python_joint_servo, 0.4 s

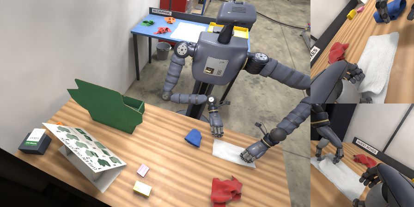R joints 29 11 -83 114 -23 -76 79, 384 136 67, 30 32 -90, 90 21 37, 40, tips 15 19 124, 21 75 125, 4 75 125, -12 75 122, -28 77 109. L joints 83 73 -120 104 96 -19 -26, 458 322 22, 0 0 -100, -70 71 0, 47, tips 15 -16 124, 21 -77 125, 4 -78 125, -12 -78 122, -27 -81 109. Torso joints 724. Base. Camera 1003 -134 962, -62 -18 -76, -30 95 2
right.servo_j([0.501, 0.188, -1.450, 1.987, -0.404, -1.332, 1.379])
right.gripper.move(0.040)
right.move_thumb(0.015, 0.019, 0.124)
right.move_index(0.021, 0.075, 0.125)
right.move_middle(0.004, 0.075, 0.125)
right.move_ring(-0.012, 0.075, 0.122)
right.move_little(-0.028, 0.077, 0.109)
left.servo_j([1.441, 1.277, -2.098, 1.812, 1.673, -0.332, -0.451])
left.gripper.move(0.047)
left.move_thumb(0.015, -0.016, 0.124)
left.move_index(0.021, -0.077, 0.125)
left.move_middle(0.004, -0.078, 0.125)
left.move_ring(-0.012, -0.078, 0.122)
left.move_little(-0.027, -0.081, 0.109)
torso.move(0.724)
base.move(0.000, 0.000, 0.000)

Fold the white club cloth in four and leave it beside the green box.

left.gripper.move(0.035)
left.move_thumb(0.015, -0.023, 0.124)
left.move_index(0.021, -0.072, 0.126)
left.move_middle(0.004, -0.072, 0.125)
left.move_ring(-0.012, -0.070, 0.122)
left.move_little(-0.027, -0.074, 0.109)
